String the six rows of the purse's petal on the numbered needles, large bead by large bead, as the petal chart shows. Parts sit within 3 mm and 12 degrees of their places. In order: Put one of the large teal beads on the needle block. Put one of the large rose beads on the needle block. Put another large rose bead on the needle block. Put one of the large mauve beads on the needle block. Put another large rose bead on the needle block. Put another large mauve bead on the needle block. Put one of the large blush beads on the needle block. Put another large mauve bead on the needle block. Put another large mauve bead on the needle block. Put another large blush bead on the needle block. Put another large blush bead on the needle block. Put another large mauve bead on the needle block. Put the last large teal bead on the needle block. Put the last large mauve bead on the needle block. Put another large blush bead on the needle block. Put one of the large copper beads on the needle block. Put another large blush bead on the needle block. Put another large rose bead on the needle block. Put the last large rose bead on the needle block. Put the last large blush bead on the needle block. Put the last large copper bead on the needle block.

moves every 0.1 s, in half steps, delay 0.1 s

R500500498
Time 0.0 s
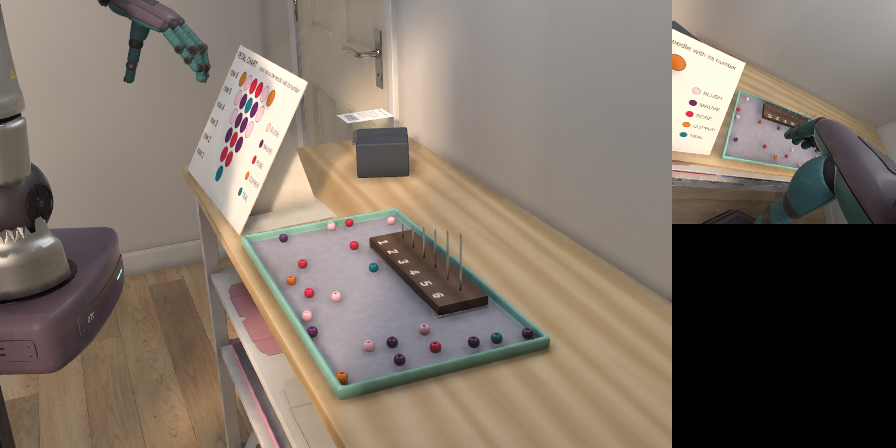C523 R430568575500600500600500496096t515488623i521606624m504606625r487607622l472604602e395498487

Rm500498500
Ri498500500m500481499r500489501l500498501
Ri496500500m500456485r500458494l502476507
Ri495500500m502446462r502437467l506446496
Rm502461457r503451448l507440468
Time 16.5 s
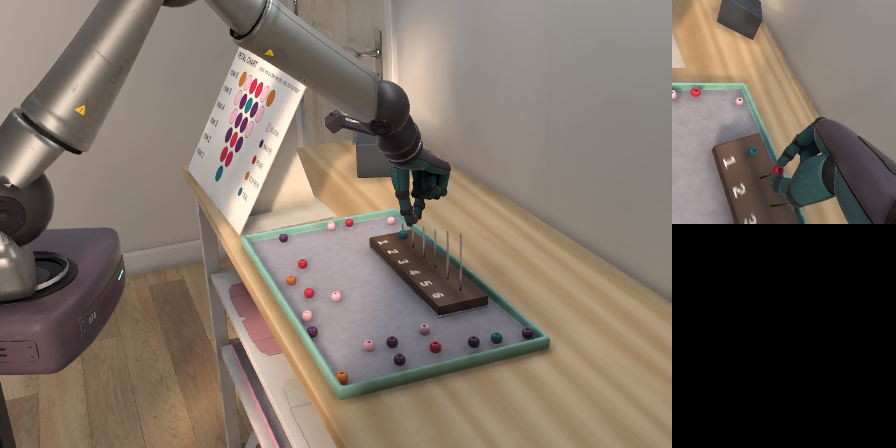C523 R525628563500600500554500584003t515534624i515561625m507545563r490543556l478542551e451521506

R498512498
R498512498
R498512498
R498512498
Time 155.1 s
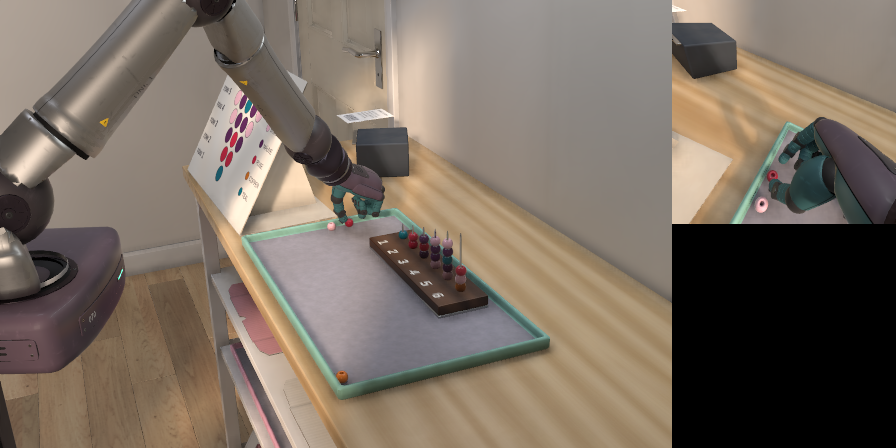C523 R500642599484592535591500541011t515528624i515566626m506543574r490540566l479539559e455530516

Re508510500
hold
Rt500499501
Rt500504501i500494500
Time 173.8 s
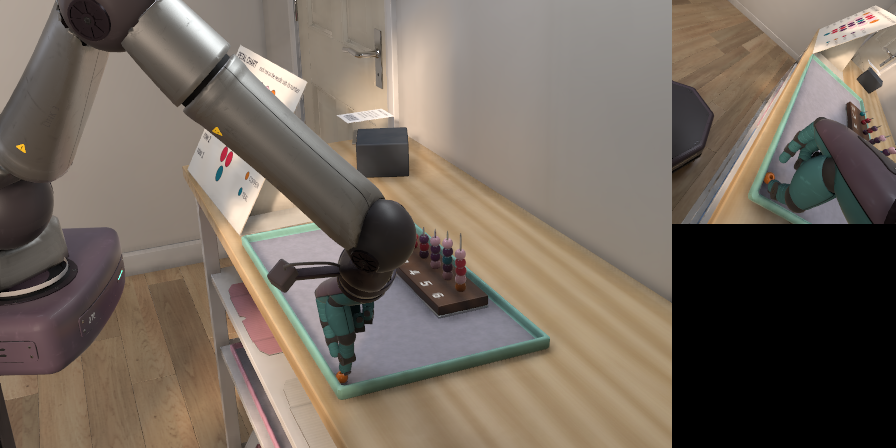C523 R494639476500600500467500594013t515527625i515567625m506544574r490540566l479539559e446524452

R498514500e510506504
R498514500
R500514500
R498510500
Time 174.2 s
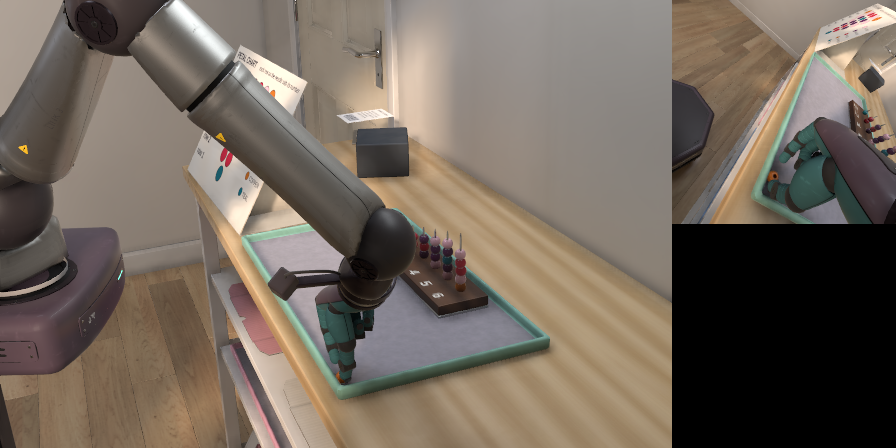C523 R494642477500600500467500594013t515527625i515567625m506544574r490540566l479539559e448525452

R498506500
R496504504
R496504506
R494502510
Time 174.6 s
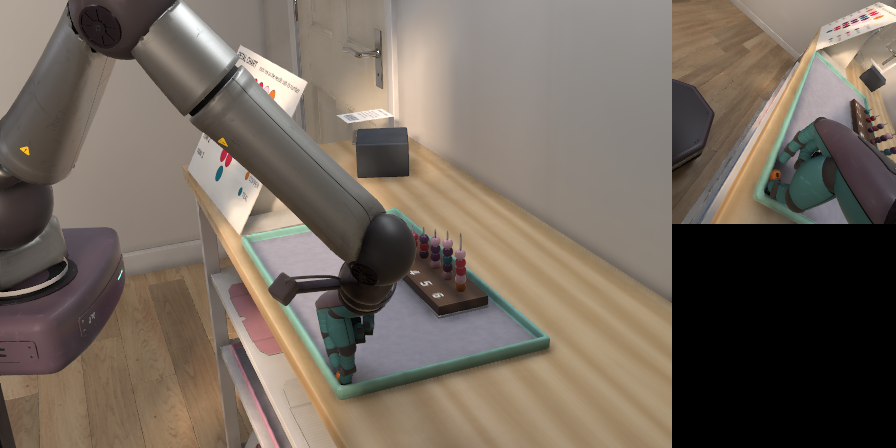C523 R494643477500600500467500594013t515527625i515567625m506544574r490540566l479539559e449526452

R494502510
R494500512
R494500514
R494500514
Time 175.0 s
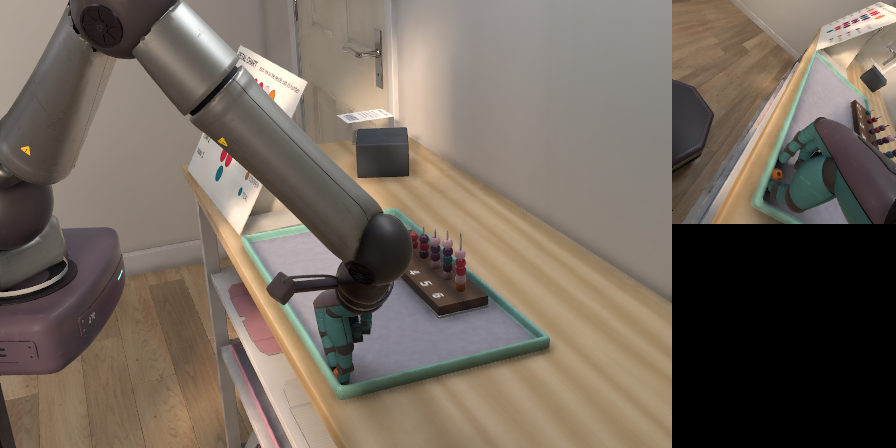C523 R493644479500600500467500594013t515527625i515567625m506544574r490540566l479539559e449525452

R494500514
R494498514
R494498514
hold
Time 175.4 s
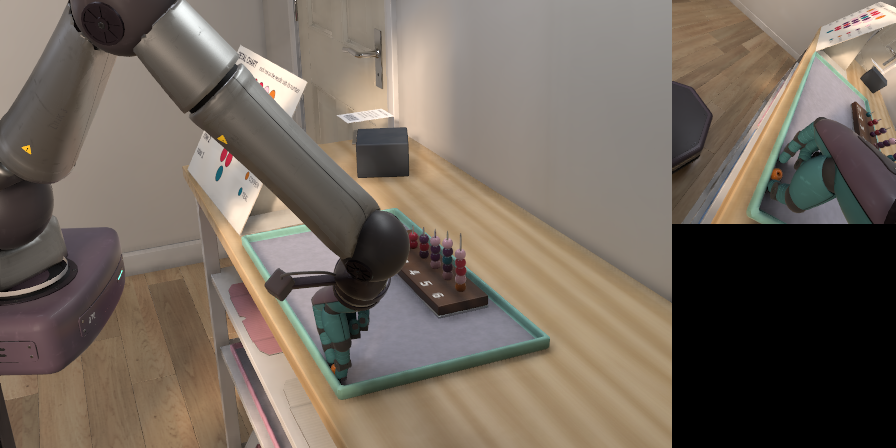C523 R492644481500600500467500594013t515527625i515567625m506544574r490540566l479539559e449525453

hold
hold
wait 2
R498500496
R498500494
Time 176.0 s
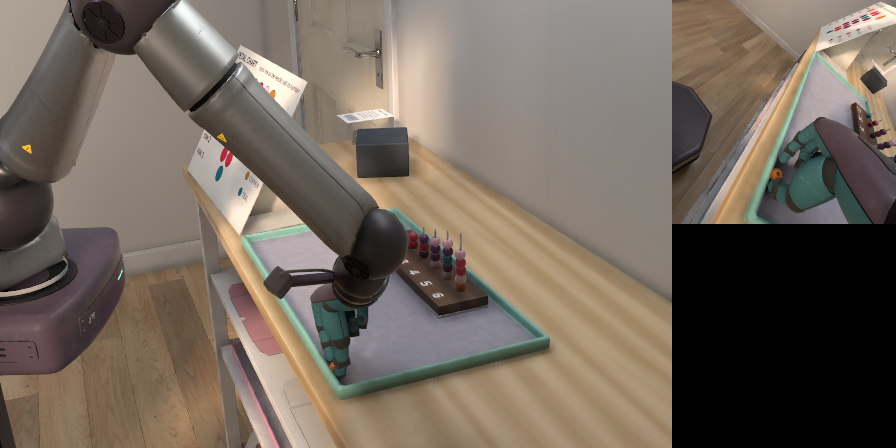C523 R492644482500600500467500594013t515527625i515567625m506544574r490540566l479539559e449525453

hold
R500500496
hold
Rt500506500i500496501
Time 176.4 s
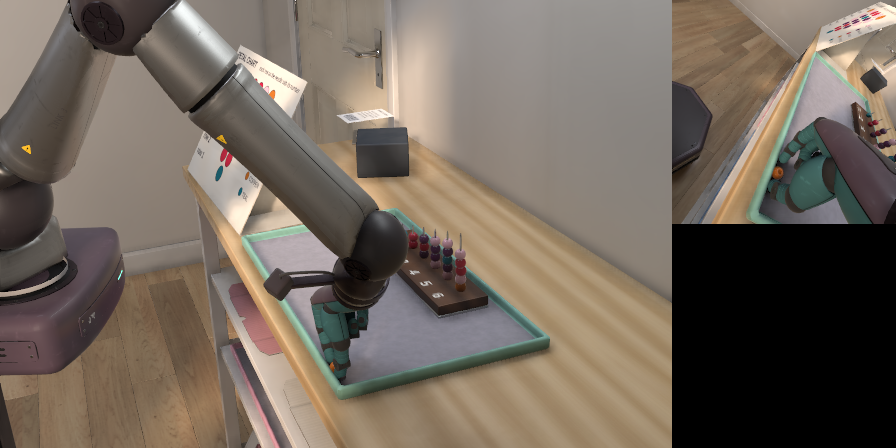C523 R492644481500600500467500594013t515527625i515567625m506544574r490540566l479539559e449525453

R498500500
Ri500495500
Rt500505500i501492500
Rt500505500i501492500
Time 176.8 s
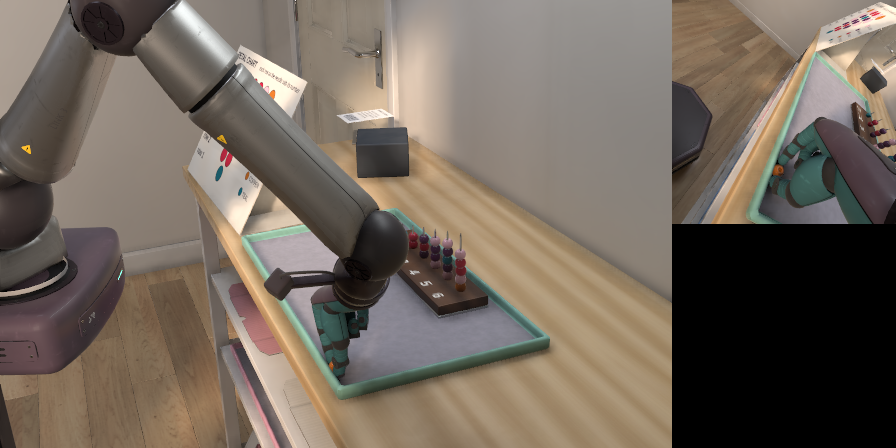C523 R492644481500600500467500594005t516533625i515563626m506544574r490540566l479539559e449525453

Rt499505500i501492499
Rt500504499i501493498m500500499
Rt501508497i502489496m500500497r500501498l500500498
Rt501510496i502488496r500500497
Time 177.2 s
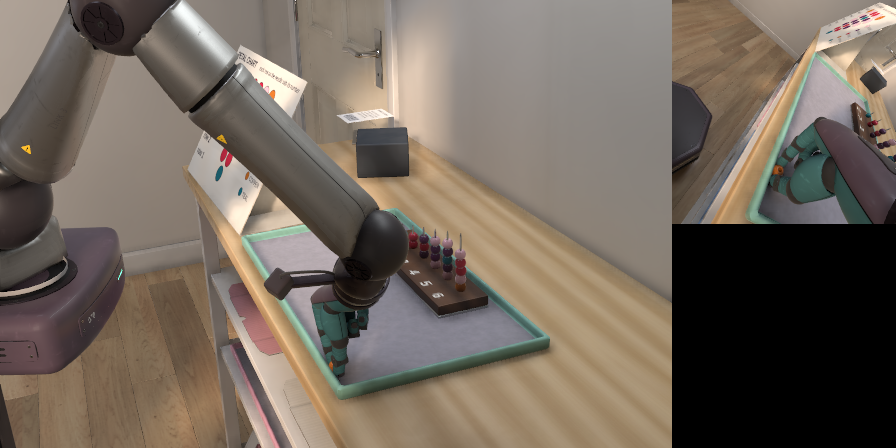C523 R492644481500600500467499594003t515534625i515560627m506544574r490540566l479539559e449525453

Rt501511496m500500497l500500497
R500494500t501510497m500500497r500500497
R502480502m500500497r500500497l501501498
R514462516500504498500m500500497r500500497l501501498
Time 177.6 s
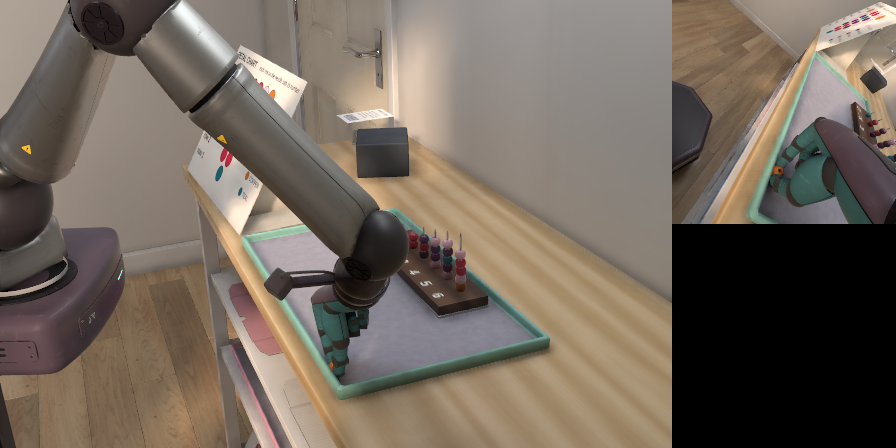C523 R493643481500600500467500594002t515534625i516559626m506544570r491540562l479539556e449525453

R537446535500512498500
R557436555500522500500i501490497m500500497r500500497l500500498
R574434566500532500500
R582438574500540500500m500500497r499501498l500500498
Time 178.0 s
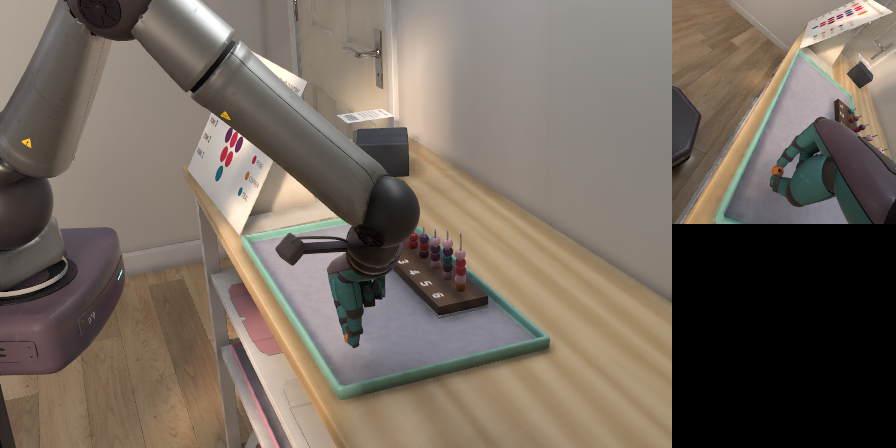C523 R499635487500600500475500597002t515534625i516559626m506544567r491540559l479540553e447522456

R584442574500544500500
R582448574500544500500m500500497r499501499l500501499
R582450572500544498500
R584452574500544498500
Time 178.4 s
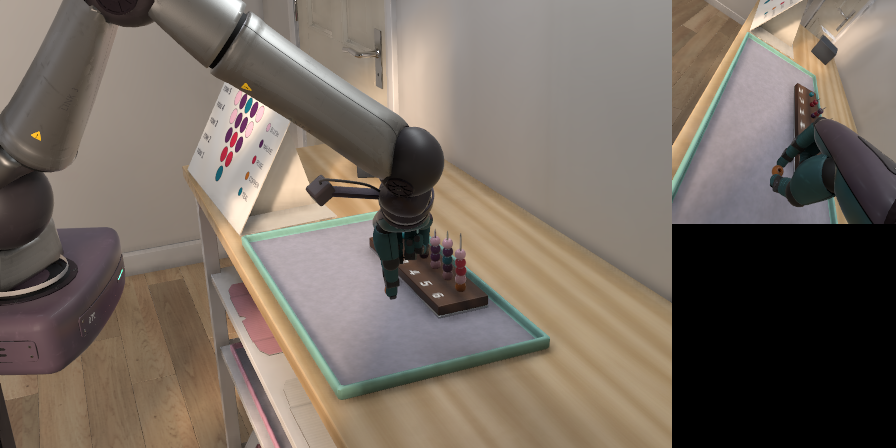C523 R514625500500600499500501600002t515534625i516559626m506545564r490541557l479541552e448520463

R586452576502544498500m500501499r500501499l500501499
R586454578502542498500
R586460578502538498500
R576470568500528498500r500502499
